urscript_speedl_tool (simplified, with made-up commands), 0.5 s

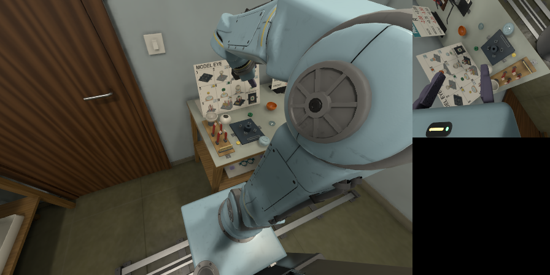R 169 260 462, 57 77 28, -9 40 -91, 72. Base. Camera 602, 0 78 63, 100 0 0

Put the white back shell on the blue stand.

speedl(in_tool([-0.120, -0.019, 0.090, 0.41, -0.25, -0.94]), a=5)
rq_move(183)
set_base([0.000, 0.001, 0.000])
